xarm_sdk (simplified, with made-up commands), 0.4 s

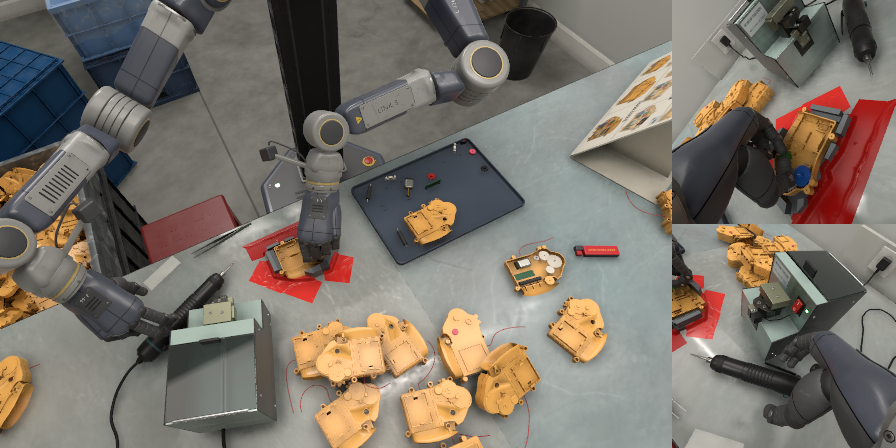R 562 -435 82, -23 20 -95, 85 51 -10, 60, tips 15 10 124, 23 84 125, 6 85 125, -10 40 66, -21 39 60. L 510 -144 23, 8 -3 -100, -90 42 -9, 0, tips 17 -36 106, 19 -54 108, 7 -43 69, -10 -41 60, -21 -40 55. Base. Camera 883 -178 738, -50 11 -86, 28 96 -4
right.set_servo_cartesian([561.9, -435.1, 82.3, -173.8, -16.8, 119.0])
right.set_gripper_position(531)
right.move_thumb(15.1, 9.5, 124.5)
right.move_index(23.3, 84.5, 125.0)
right.move_middle(6.0, 84.6, 125.3)
right.move_ring(-10.0, 40.2, 66.3)
right.move_little(-21.4, 39.3, 59.7)
left.set_servo_cartesian([510.3, -143.8, 23.4, -174.9, 0.4, -114.9])
left.set_gripper_position(0)
left.move_thumb(17.4, -36.4, 106.1)
left.move_index(18.8, -54.3, 107.7)
left.move_middle(6.8, -43.4, 68.6)
left.move_ring(-9.6, -40.8, 60.4)
left.move_little(-21.4, -39.8, 54.8)
base.move(0.0, 0.0, 0.0)

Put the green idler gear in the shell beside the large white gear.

right.set_servo_cartesian([562.0, -435.3, 82.1, -173.8, -16.8, 119.0])
right.set_gripper_position(536)
right.move_thumb(15.3, 9.7, 124.5)
right.move_index(23.7, 85.3, 124.6)
right.move_middle(6.0, 84.8, 125.3)
right.move_ring(-10.0, 40.3, 66.3)
right.move_little(-21.0, 39.6, 59.5)
left.set_servo_cartesian([510.3, -144.3, 20.4, -174.9, 0.4, -114.9])
left.move_thumb(17.6, -37.9, 105.1)
left.move_index(18.8, -52.8, 107.0)
left.move_middle(6.7, -43.5, 69.1)
left.move_ring(-9.6, -40.8, 60.2)
left.move_little(-21.0, -40.1, 55.5)
